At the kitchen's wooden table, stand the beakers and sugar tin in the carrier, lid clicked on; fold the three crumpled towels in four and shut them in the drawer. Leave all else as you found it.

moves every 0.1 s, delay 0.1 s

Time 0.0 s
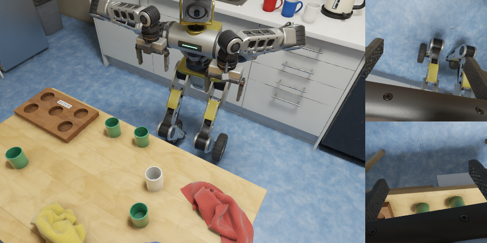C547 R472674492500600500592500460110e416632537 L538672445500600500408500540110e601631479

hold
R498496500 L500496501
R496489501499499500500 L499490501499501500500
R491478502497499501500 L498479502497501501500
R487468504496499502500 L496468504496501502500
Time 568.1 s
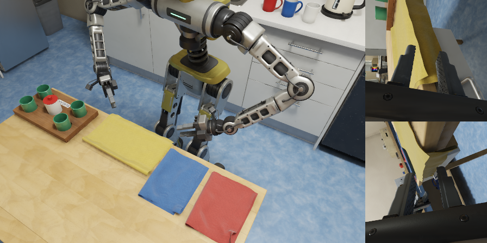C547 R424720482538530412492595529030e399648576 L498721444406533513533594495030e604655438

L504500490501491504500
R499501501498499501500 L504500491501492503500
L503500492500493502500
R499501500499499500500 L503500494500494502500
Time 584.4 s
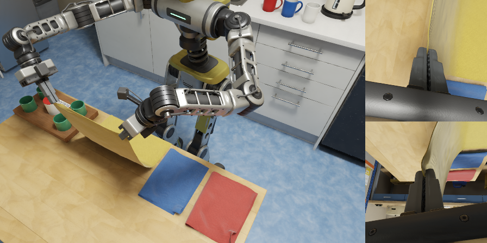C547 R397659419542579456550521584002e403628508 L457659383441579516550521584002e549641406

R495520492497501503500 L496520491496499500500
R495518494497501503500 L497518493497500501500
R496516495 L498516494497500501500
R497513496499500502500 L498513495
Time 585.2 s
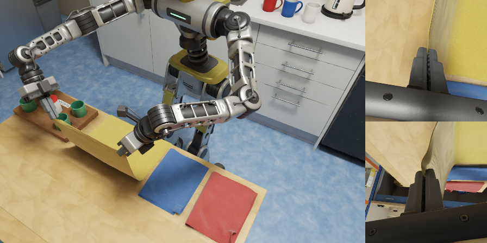C547 R394672414538579452549527583002e406633505 L455672378439579510549527583002e549646408

hold
R499499500
hold
hold
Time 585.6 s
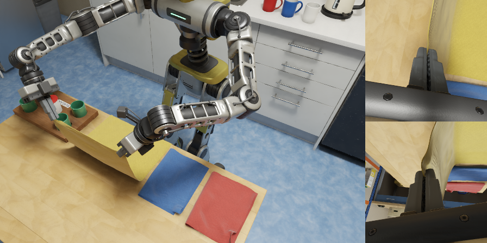C547 R394672414538579452549527583002e406633504 L454672378439579510549527583002e548647408

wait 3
R500499501
R501499503 L503499502
R502499506 L505499505
R504500510499500501500 L506500509
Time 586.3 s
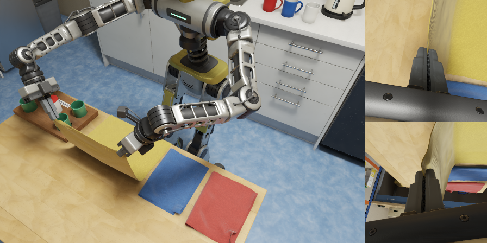C547 R395672414538579452549527583002e405634507 L455672379439579510549527583002e550647408

R506500513 L507501512499500500500
R507501517499500501500 L510501515
R509502520499500501500 L512501518499500501500
R510504521498500501500 L513504519497500501500
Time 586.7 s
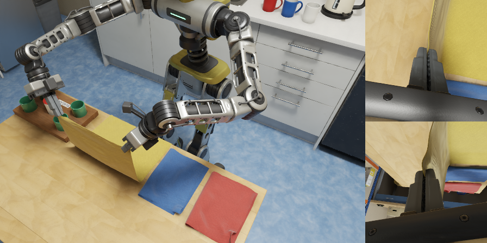C547 R398673420537579451549529582002e399638517 L459673385439579509549528582002e557649409

R511506522496500503500 L513506520495500502500
R511508522494501504500 L513508520494499502500
R510511522494501505500 L513510520493499503500
R510512522494501505500 L512512520492499503500
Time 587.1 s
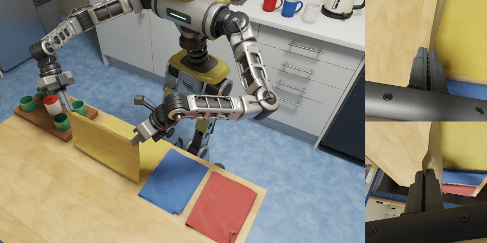C547 R403676428534577446548535580002e396642528 L463675392437577504548535581002e565650411

R511512522493500505500 L512513519492499503500
R510513521493500506500 L512513519491500503500e523497508
R509514520493501506500 L512514519491500503500
R509515519492501505500 L512515517491499504500
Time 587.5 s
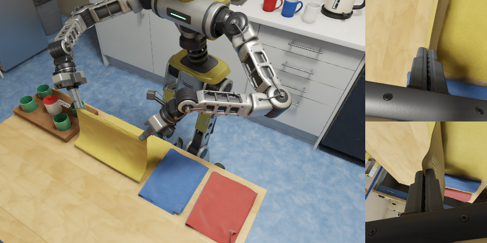C547 R408681437527574439545547576002e394645542 L468681401433574495545547576002e576651414

R509516519491501505500 L511516516491499504500
R508517518491500506500 L511517516490500505500
R508517518490500506500 L510518516490500505500
R508517517490500506500 L510518516490500505500
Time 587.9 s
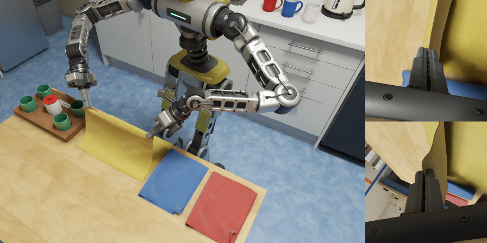C547 R413689445521566428540561568002e395649558 L473689409427566484541561568002e586652420

R508517517490501506500 L510518515490500505500
R508517517490500506500 L510518515490500505500
R508517517490498506500 L510517515489501505500
R507516516491496506500 L509516514489504505500
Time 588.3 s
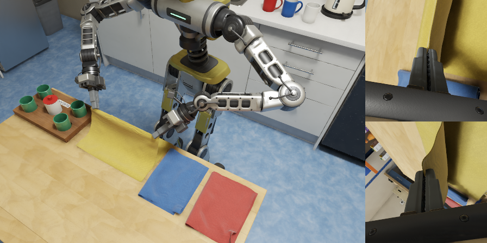C547 R417697452516557419534574558002e398652568 L477697416422557476536573558002e592657427

R506514515492495507500 L508515513490505504500
R506513512493495506500 L508513511492505503500
R504511510494496504500 L507511509493504502500
R502508508496497503500 L505509506495503502500
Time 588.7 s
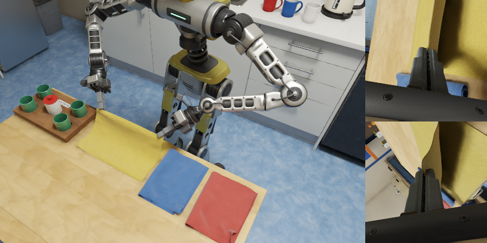C547 R420703457517549415523582552002e400653572 L480702421417550475535582546002e596659432

R502505506 L503506504497502501500
R500502503499500501500 L502503502
hold
hold
